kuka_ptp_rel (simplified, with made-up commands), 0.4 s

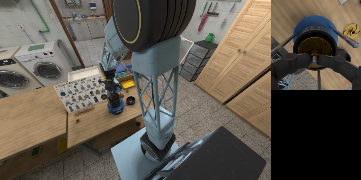R joints -15 10 -9 127 5 42 49, 540 68 1026, 3 4 -100, 69 -72 -1, 12, tips 0 -21 159, 30 95 176, 0 15 160, -30 101 174. Torso joints 480. Base. Camera 8 163 1631, 58 -35 -73, -51 -86 0

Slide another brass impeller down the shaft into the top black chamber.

PTP_REL {A1 0.32, A2 2.12, A3 0.24, A4 1.18, A5 0.81, A6 -3.24, A7 -0.85}
GRIP(14.2)
SET_thumb({thumb_x 0.0, thumb_y -8.8, thumb_z 4.3})
SET_middle({middle_x 0.0, middle_y 12.8, middle_z 6.3})
